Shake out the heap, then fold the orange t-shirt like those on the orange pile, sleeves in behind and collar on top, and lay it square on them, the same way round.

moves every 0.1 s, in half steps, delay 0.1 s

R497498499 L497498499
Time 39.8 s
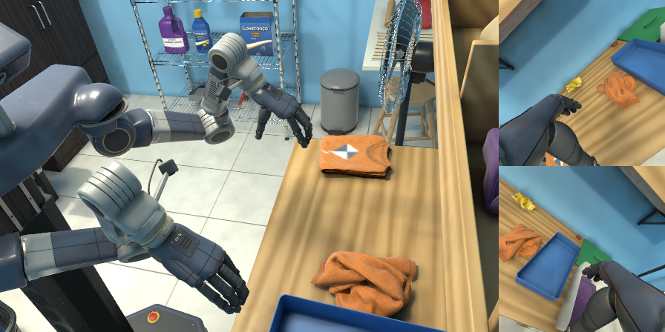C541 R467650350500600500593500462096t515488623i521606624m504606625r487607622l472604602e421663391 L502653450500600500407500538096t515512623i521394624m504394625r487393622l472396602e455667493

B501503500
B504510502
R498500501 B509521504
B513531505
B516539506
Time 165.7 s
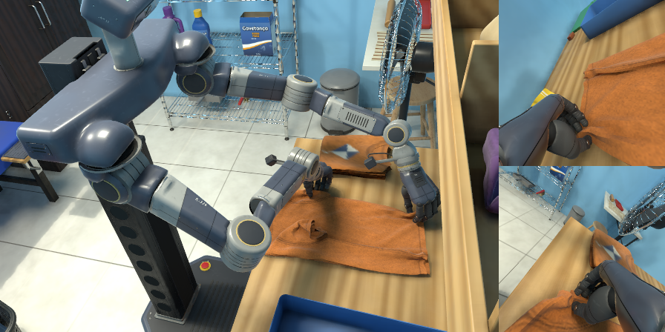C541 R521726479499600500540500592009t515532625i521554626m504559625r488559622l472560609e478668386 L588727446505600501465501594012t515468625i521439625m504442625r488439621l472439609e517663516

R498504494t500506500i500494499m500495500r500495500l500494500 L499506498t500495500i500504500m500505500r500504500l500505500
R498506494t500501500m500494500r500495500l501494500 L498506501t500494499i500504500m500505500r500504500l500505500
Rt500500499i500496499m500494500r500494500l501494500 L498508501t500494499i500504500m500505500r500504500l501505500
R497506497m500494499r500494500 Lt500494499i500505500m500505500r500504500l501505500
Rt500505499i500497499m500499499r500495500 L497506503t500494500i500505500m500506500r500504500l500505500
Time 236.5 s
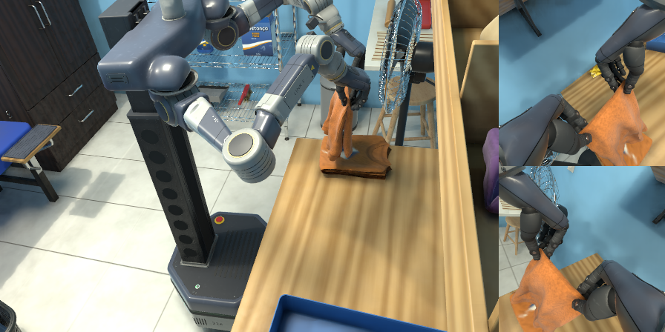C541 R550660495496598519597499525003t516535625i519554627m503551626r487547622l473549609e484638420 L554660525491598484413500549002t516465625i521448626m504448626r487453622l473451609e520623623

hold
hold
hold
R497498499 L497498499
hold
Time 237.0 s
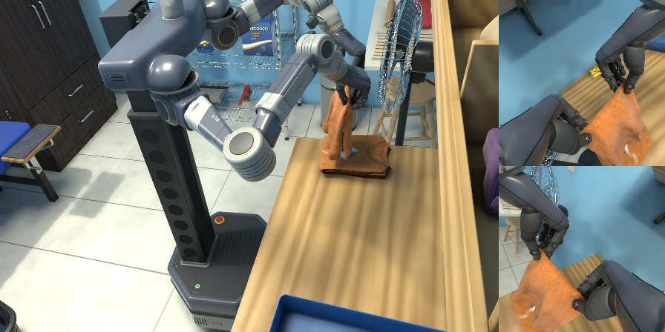C541 R550660496496598518597500525003t516535625i519554627m503551626r487547622l473549609e484638420 L554660525491598484413500549002t516465625i521448626m504448626r487453622l473451609e520623623

hold
hold
hold
hold
hold
hold
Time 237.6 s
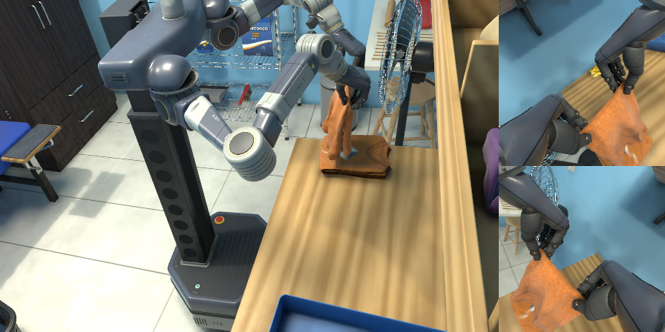C541 R550660496496598518597500525003t516535625i519554627m503551626r487547622l473549609e484638420 L554660525491598484413500549002t516465625i521448626m504448626r487453622l473451609e520623623

hold
hold
hold
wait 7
R506500500 L507500501
R517500499499502498500 L518500501499502498500
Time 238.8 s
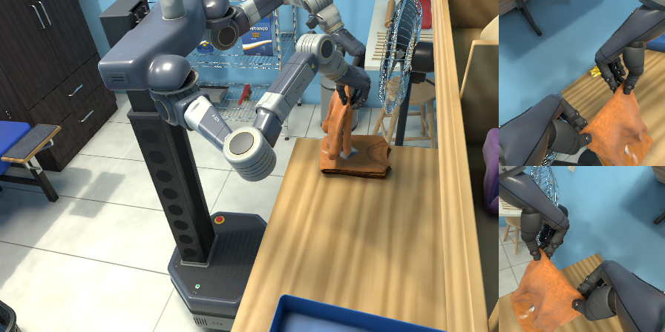C541 R550660496496598518597500525003t516535625i519554627m503551626r487547622l473549609e484638420 L554660525491598484413500549002t516465625i521448626m504448626r487453622l473451609e520623623

R525498498500502496500 L530500500498502496500
R532498498500502496500 L539500501500502494500
R536500498498504496500 L541500500500504494500
R538500497498504494500 L539498499e507504491
R536498498500502494500 L539498499498502496500
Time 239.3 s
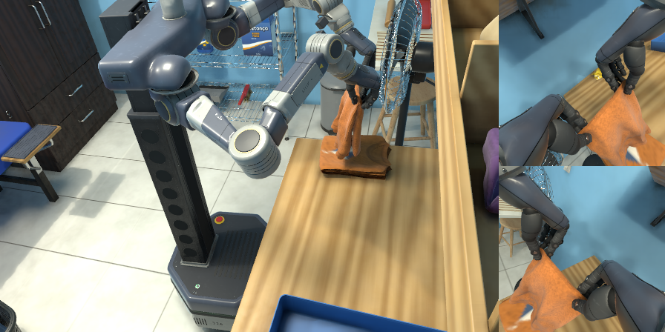C541 R558660496499598518597497523003t516535625i519554627m503551626r487547622l473549609e487638423 L563660525494598484414503551002t516465625i521448626m504448626r487453622l473451609e522625622

R535498496500504494500 L539500499500502494500
R535500496498504494500e514494513 L540500496500504494500
R535500496498502494500e511496511 L540500496500504494500
R536498493500504494500e511496511 L538500497498502494500
R536500493e515500515 L538500497498502494500
